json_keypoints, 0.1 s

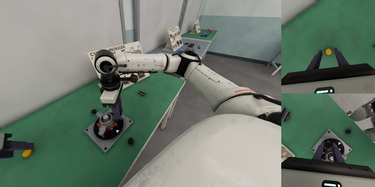R 424 -128 84, 0 0 -100, -77 64 0, 33. L 524 267 43, 34 -5 -94, -16 -99 0, 53. Base. Camera 137 -49 464, 60 -44 -67, -59 -81 0
{"right": {"points": [424.5, -127.6, 204.0, 444.4, -144.8, 83.9, 403.5, -110.8, 84.1]}, "left": {"points": [483.4, 273.1, 156.1, 518.3, 230.8, 43.3, 530.2, 302.9, 43.6]}, "base": [0.0, 0.0, 0.000]}

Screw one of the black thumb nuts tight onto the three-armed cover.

{"right": {"points": [424.4, -127.7, 203.8, 437.7, -137.1, 83.7, 410.1, -118.7, 83.8]}, "left": {"points": [483.4, 273.1, 156.1, 518.3, 230.8, 43.2, 530.2, 302.9, 43.6]}, "base": [-0.2, 0.0, 0.000]}
